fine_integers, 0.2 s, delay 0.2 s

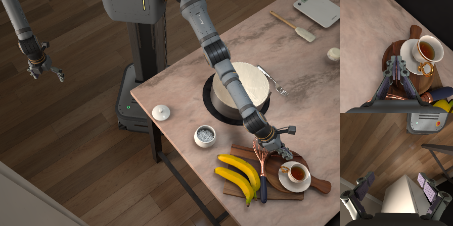R 402 -336 53, 0 0 -100, 0 100 0, 106. L 628 691 60, 18 70 -69, 97 -3 23, 2. Camera 1133 314 1245, -47 -7 -88, -14 99 -1
40219,-33586,5332,0,-31398,8,10595,62816,69122,6002,-17620,-18875,-9742,160

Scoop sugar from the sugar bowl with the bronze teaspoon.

40228,-33599,5321,-2,-31411,3,10600,62643,68961,6573,-17633,-18865,-9753,256
